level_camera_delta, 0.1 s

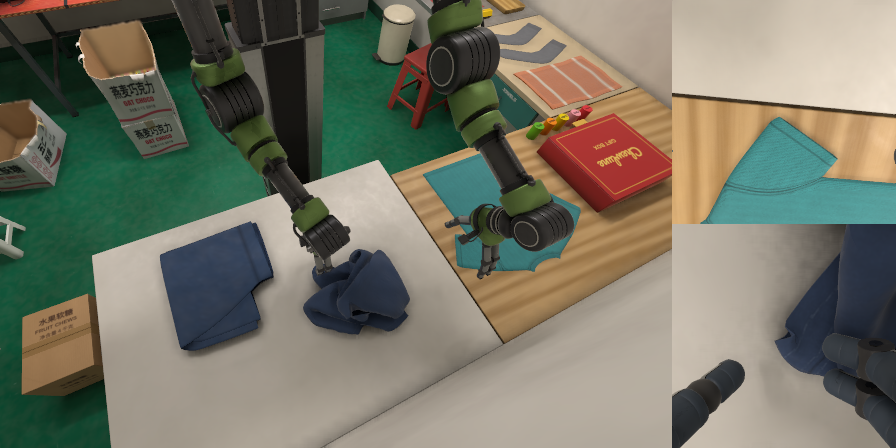R -9 816 356, 2 100 -7, 35 -7 -93, 45, tips 0 -32 145, 12 31 146, -12 30 147. L 366 701 344, 0 100 0, -43 0 90, 126, tips 0 75 145, 12 -74 147, -12 -74 147. Base. Camera 865, 4 87 50, 100 -5 0

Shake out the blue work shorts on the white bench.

R500510500t500500500i500500500m500500500 L500500500 B500500500
